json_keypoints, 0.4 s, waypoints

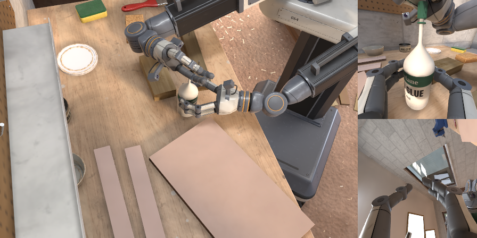R 587 -293 1118, 31 91 27, -36 37 -86, 26, tips 0 -19 146, 12 18 147, -12 31 147. L 556 -337 957, 32 -94 -9, -95 -32 -2, 42, tips 0 32 145, 12 -27 146, -12 -27 146. Camera 1107 -106 1780, -49 -22 -85, -47 88 5
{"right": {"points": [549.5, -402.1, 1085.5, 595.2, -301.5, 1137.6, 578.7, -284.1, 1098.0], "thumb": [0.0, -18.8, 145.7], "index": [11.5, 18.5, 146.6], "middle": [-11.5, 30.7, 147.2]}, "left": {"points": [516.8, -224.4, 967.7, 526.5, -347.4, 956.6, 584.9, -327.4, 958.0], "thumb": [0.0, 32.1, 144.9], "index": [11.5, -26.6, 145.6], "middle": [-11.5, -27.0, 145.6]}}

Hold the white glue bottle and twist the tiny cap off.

{"right": {"points": [525.4, -395.8, 1092.1, 606.4, -317.8, 1138.5, 597.1, -298.3, 1104.4], "thumb": [0.0, -19.0, 145.7], "index": [11.5, 18.1, 147.0], "middle": [-11.5, 17.8, 146.3]}, "left": {"points": [517.1, -224.3, 966.5, 533.8, -345.0, 955.5, 578.3, -329.8, 956.6], "thumb": [0.0, -0.1, 133.5], "index": [11.5, 0.1, 135.8], "middle": [-11.5, -2.9, 137.2]}}
